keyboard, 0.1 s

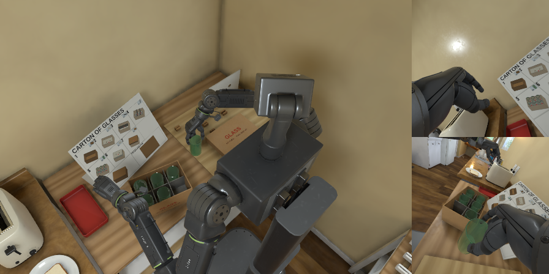R -40 1093 783, 11 97 -23, -91 0 -42, 34, tips 12 8 105, 13 72 105, 6 38 53, -8 35 47, -18 35 43. L -379 1015 529, -57 71 42, 57 71 -41, 9, tips 13 -24 104, 13 -55 105, 6 -37 62, -9 -34 56, -18 -33 50. Base. Camera 2173, 0 81 59, 100 0 0

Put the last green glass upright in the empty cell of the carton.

R> a7 s15 q4 x15 L> x1
